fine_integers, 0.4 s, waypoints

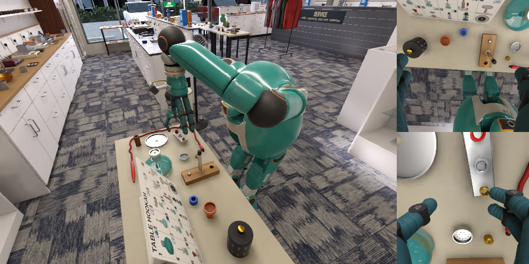R 368 -314 125, 1 0 -100, -100 -1 -1, 64, tips 0 -41 146, 12 40 147, -12 40 146. L 463 170 493, -1 0 -100, 0 -100 0, 126, tips 0 75 145, 12 -74 147, -12 -74 147. Base. Camera 614 698 818, -30 -76 -58, -92 40 -4
36796,-31386,12463,-22232,22069,-59,6388,0,-4128,14573,1152,3981,14660,-1151,3958,14643,46305,17044,49301,31387,17,-81,12610,0,7515,14544,1152,-7404,14655,-1151,-7404,14655,0,0,0

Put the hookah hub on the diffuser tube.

33244,-34663,10801,-23950,20228,-74,6393,0,-4151,14573,1151,3947,14659,-1152,3965,14646,46302,17046,49306,31395,18,-76,12610,0,7515,14544,1151,-7404,14656,-1152,-7404,14655,-21,-11,1
